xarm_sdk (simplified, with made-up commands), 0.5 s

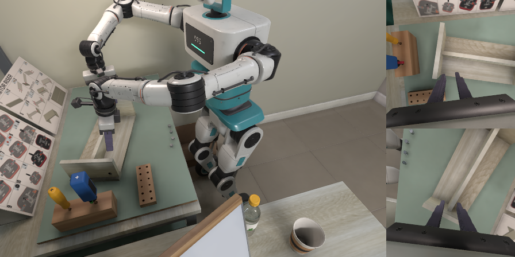R 502 -236 924, -1 0 -100, 99 -13 -1, 38. L 571 40 921, 19 -9 -98, -20 -98 5, 30. Base. Camera 541 703 1534, -33 -65 -69, -88 48 -4
right.set_servo_cartesian([502.2, -235.6, 924.0, -179.4, 0.3, 82.5])
right.set_gripper_position(252)
left.set_servo_cartesian([570.9, 39.6, 920.7, 176.9, -12.0, -11.0])
left.set_gripper_position(199)
base.move(0.0, 0.0, 0.0)

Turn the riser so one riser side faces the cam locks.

right.set_servo_cartesian([573.8, -134.2, 882.9, -179.9, 0.1, 64.1])
left.set_servo_cartesian([420.7, 32.9, 873.1, 175.5, -4.1, 21.8])
base.move(-0.2, 0.0, 0.0)
